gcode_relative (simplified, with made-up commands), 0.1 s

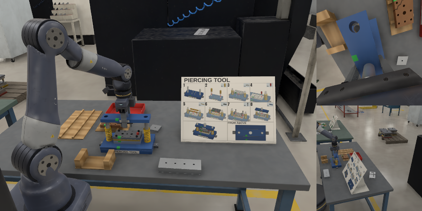R 417 -184 129, 0 0 -100, 100 2 0, 54. Base. Camera -494 -471 650, 89 14 -43, 13 -99 -4

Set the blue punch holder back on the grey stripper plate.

G91 G1 X0.1 Y-0.1 Z-4.0 A0.1 B-0.4 C-0.5 S43.9
